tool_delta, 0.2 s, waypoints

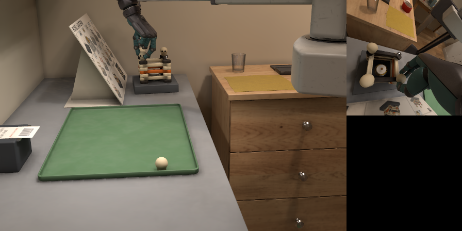R -113 290 1584, -21 97 10, 87 23 -44, 21, tips 16 29 122, 25 66 123, 6 64 123, -8 29 64, -17 31 56. Base. Camera 431, -1 31 95, 100 2 0

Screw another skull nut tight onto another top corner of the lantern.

R501500500500499495501t500500500i499501500m500501500r501500500l500500501 B500500500
